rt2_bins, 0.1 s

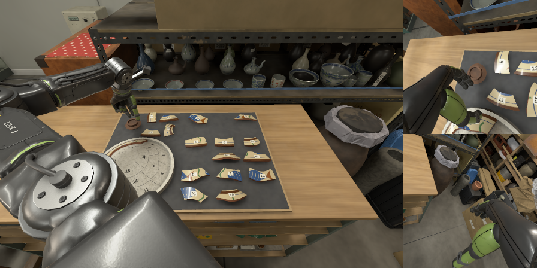R 331 -353 364, 0 0 -100, 100 0 0, 96, tips 15 -12 123, 21 106 124, 4 106 125, -13 107 122, -28 104 102. L 266 657 124, -1 -27 -96, 1 -96 27, 55, tips 15 -12 124, 24 -81 125, 7 -82 125, -10 -40 66, -21 -39 60. Base. Head 46 46. Camera 75 58 592, 49 50 -72, 71 -70 0

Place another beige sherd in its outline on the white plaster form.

0 128 128 128 128 128 128 0 128 128 128 128 128 128 128 128 128 128 128 128 128 128 128 141 136 126 136 128 150 109 128 128 128 128 128 128 128 128 128 128 128 128 128 128 128 128 128 128 128 128
